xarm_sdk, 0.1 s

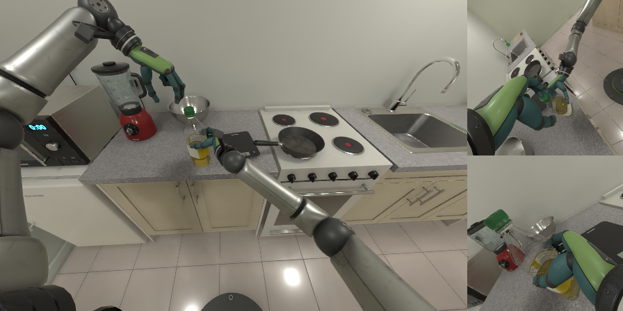R 595 276 165, 12 95 -28, 99 -9 11, 66, tips 13 3 124, 20 85 126, 4 85 125, -12 82 122, -27 83 109. L 547 331 346, 1 0 -100, -21 98 -1, 50, tips 15 -14 125, 23 -79 126, 6 -79 125, -10 -40 66, -22 -39 59. Camera 131 19 547, 71 17 -68, 23 -97 0
right.set_servo_cartesian([595.5, 276.1, 164.7, 159.2, -72.4, 104.5])
right.set_gripper_position(587)
right.move_thumb(13.3, 3.2, 124.2)
right.move_index(20.2, 84.5, 125.7)
right.move_middle(3.8, 84.5, 125.2)
right.move_ring(-12.4, 82.3, 122.2)
right.move_little(-27.3, 83.4, 109.2)
left.set_servo_cartesian([547.4, 330.7, 346.0, -179.7, 0.4, -167.8])
left.set_gripper_position(446)
left.move_thumb(15.1, -13.9, 124.6)
left.move_index(23.2, -79.2, 125.8)
left.move_middle(5.9, -79.4, 125.4)
left.move_ring(-9.8, -40.3, 66.1)
left.move_little(-21.5, -39.0, 59.4)

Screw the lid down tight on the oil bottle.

right.set_servo_cartesian([623.8, 257.7, 185.4, 159.1, -72.5, 104.9])
right.set_gripper_position(456)
right.move_thumb(15.1, 20.3, 123.9)
right.move_index(20.3, 75.9, 125.4)
right.move_middle(4.1, 80.7, 124.6)
right.move_ring(-11.8, 78.2, 122.0)
right.move_little(-27.3, 83.1, 109.2)
left.set_servo_cartesian([526.8, 351.3, 353.9, -179.7, -0.1, -160.9])
left.set_gripper_position(444)
left.move_thumb(15.3, -13.9, 124.6)
left.move_index(23.4, -79.6, 125.8)
left.move_middle(5.8, -79.7, 125.6)
left.move_ring(-9.9, -40.4, 66.2)
left.move_little(-21.2, -39.4, 59.1)
